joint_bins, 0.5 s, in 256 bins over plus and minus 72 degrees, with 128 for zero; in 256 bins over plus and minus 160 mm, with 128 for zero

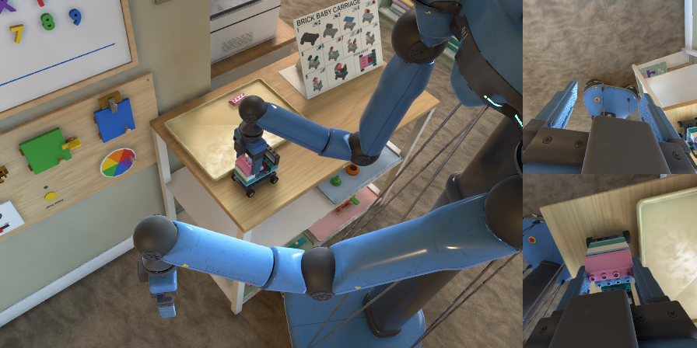R joints 18 -3 112 0 -110 -48, 395 -321 124, 0 0 -100, 49 -87 0, 63. L joints -11 40 75 0 -115 11, 636 111 261, 0 0 -100, 0 -100 0, 94. Torso joints 735. Base. Camera 568 489 1155, -16 -59 -79, -98 15 8

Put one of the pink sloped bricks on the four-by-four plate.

128 128 126 128 130 128 144 128 128 128 128 128 128 255 128 128 128 128
